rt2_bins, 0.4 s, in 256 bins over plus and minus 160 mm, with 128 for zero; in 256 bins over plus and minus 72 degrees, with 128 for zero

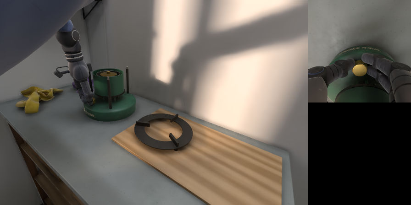R 622 245 922, 13 -5 -99, 36 93 0, 18, tips 0 -21 176, 15 13 175, -15 26 178. Camera 266 -331 1239, 75 48 -45, 56 -82 6

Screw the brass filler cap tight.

0 128 127 128 128 128 138 215 128 119 130 128 132 129 128 140 131
